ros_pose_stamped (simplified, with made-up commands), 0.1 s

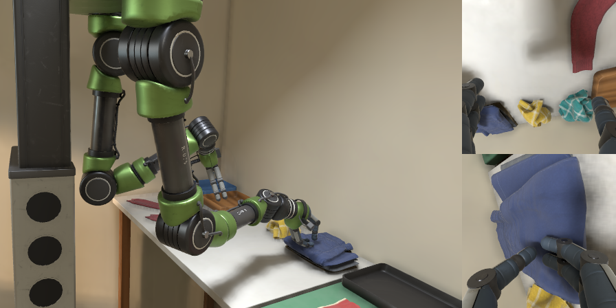R 654 6 867, 61 7 -79, -79 1 -61, 6, tips 0 -12 146, 12 11 147, -12 11 147. L 429 254 982, 34 4 -94, 21 97 12, 126, tips 0 75 146, 12 -74 146, -12 -74 147. Base. Camera -145 -981 1376, 44 88 -20, 90 -44 6
right_pose: {position: {x: 0.6541, y: 0.0057, z: 0.8668}, orientation: {x: -0.675, y: 0.662, z: -0.204, w: 0.255}}
right_gripper: {position: 0.0055}
right_thumb: {thumb_x: 0.0000, thumb_y: -0.0117, thumb_z: 0.1458}
right_index: {index_x: 0.0115, index_y: 0.0111, index_z: 0.1467}
right_middle: {middle_x: -0.0115, middle_y: 0.0108, middle_z: 0.1467}
left_pose: {position: {x: 0.4291, y: 0.2536, z: 0.9824}, orientation: {x: 0.112, y: 0.978, z: 0.040, w: 0.170}}
left_gripper: {position: 0.1261}
left_thumb: {thumb_x: 0.0000, thumb_y: 0.0750, thumb_z: 0.1457}
left_index: {index_x: 0.0115, index_y: -0.0740, index_z: 0.1464}
left_middle: {middle_x: -0.0115, middle_y: -0.0739, middle_z: 0.1469}
base: {forward: 0.0000, left: 0.0000, turn_left: 0.000}

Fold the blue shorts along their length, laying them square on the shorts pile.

right_pose: {position: {x: 0.6549, y: 0.0057, z: 0.8659}, orientation: {x: -0.675, y: 0.662, z: -0.204, w: 0.255}}
right_gripper: {position: 0.0052}
right_thumb: {thumb_x: 0.0000, thumb_y: -0.0116, thumb_z: 0.1458}
right_index: {index_x: 0.0115, index_y: 0.0110, index_z: 0.1467}
right_middle: {middle_x: -0.0115, middle_y: 0.0111, middle_z: 0.1466}
left_pose: {position: {x: 0.4297, y: 0.2535, z: 0.9816}, orientation: {x: 0.112, y: 0.978, z: 0.040, w: 0.170}}
left_gripper: {position: 0.1256}
left_thumb: {thumb_x: 0.0000, thumb_y: 0.0749, thumb_z: 0.1458}
left_index: {index_x: 0.0115, index_y: -0.0744, index_z: 0.1462}
left_middle: {middle_x: -0.0115, middle_y: -0.0741, middle_z: 0.1469}
